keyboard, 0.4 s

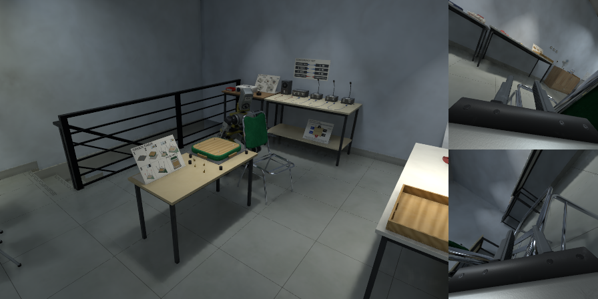R 252 1303 2702, 95 -7 -29, -17 69 -71, 38. L 607 1165 3089, 55 -12 -83, -82 -26 -51, 41. Base. Camera 1720, 0 40 92, 100 0 0

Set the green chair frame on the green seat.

R> a11 f54 w10 i24 q15
